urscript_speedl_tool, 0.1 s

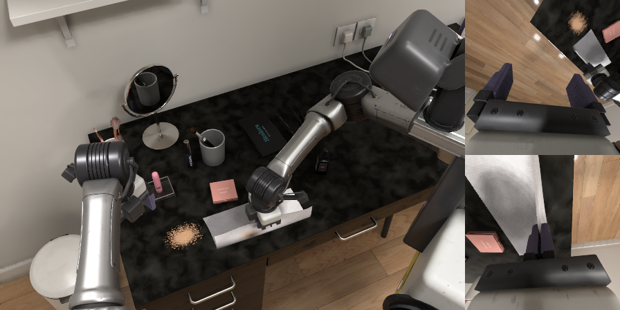R 64 1001 574, 0 100 2, 36 2 -93, 2. L -215 695 405, 0 100 0, 60 0 80, 94. Base. Camera 1809, -2 78 63, 100 2 0

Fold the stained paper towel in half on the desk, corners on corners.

speedl(in_tool([-0.004, -0.084, -0.011, -0.70, 0.00, -0.01]), a=5) # right
rq_move(255) # right
speedl(in_tool([0.000, 0.000, 0.000, 0.00, 0.00, 0.00]), a=5) # left
rq_move(0) # left
set_base([0.000, 0.000, 0.00])
